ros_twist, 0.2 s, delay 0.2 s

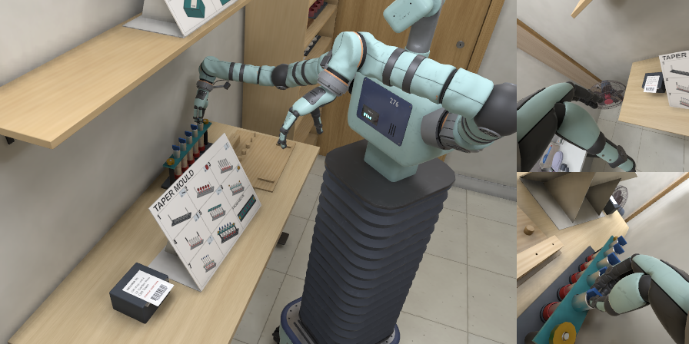R 343 -640 158, 8 -3 -100, 77 64 4, 3, tips 12 32 105, 21 47 105, 5 47 105. L 440 113 551, 0 0 -100, -100 0 0, 81, tips 13 10 103, 18 -89 104, 3 -90 105. Base. Camera 949 743 1067, -43 -67 -61, -86 51 5

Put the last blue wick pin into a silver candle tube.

right_twist: {linear: {x: 0.000, y: 0.000, z: 0.000}, angular: {x: 0.00, y: 0.00, z: 0.00}}
right_gripper: {position: 0.013}
right_thumb: {thumb_x: 0.000, thumb_y: -0.026, thumb_z: -0.001}
right_index: {index_x: 0.001, index_y: 0.026, index_z: 0.001}
right_middle: {middle_x: 0.000, middle_y: 0.026, middle_z: 0.001}
left_twist: {linear: {x: 0.000, y: 0.000, z: 0.000}, angular: {x: 0.00, y: 0.00, z: 0.00}}
left_gripper: {position: 0.081}
left_thumb: {thumb_x: 0.000, thumb_y: 0.000, thumb_z: 0.000}
left_index: {index_x: 0.000, index_y: 0.000, index_z: 0.000}
left_middle: {middle_x: 0.000, middle_y: 0.000, middle_z: 0.000}
cmd_vel: {linear: {x: 0.000, y: 0.000}, angular: {z: 0.00}}
